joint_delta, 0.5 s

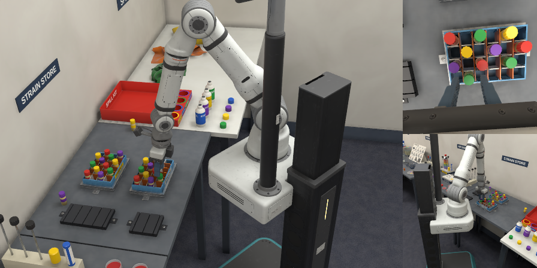R joints -50 28 136 -16 8 30, 315 295 89, 12 8 -99, 59 -81 0, 37. Torso joints 532. Base. Camera -846 1051 1190, 63 -52 -57, -66 -75 -4

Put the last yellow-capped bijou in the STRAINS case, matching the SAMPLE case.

R620516427648567234500 B500500500
